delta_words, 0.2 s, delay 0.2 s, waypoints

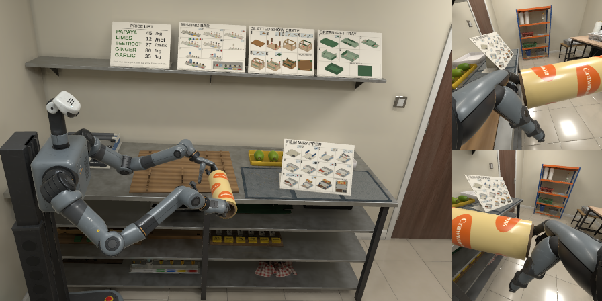R 22 969 1365, 8 85 52, 99 -12 4, 66, tips 17 -13 122, 28 95 126, 6 44 75, -13 40 67. L -27 968 1649, 22 85 -48, -96 9 -27, 72, tips 17 13 122, 29 -107 123, 6 -44 75, -13 -40 67. Base. Camera 1131, 2 43 90, 100 -6 0

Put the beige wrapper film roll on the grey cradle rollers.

R left 2 up 4 away 2 ccw 1 tipright 1 open 1t500501500i500503499m500500500r500500500 L left 1 up 3 near 3 tipaway 1 tipright 1 open 1t500500500i501495498m500500500r500500500 B500500526
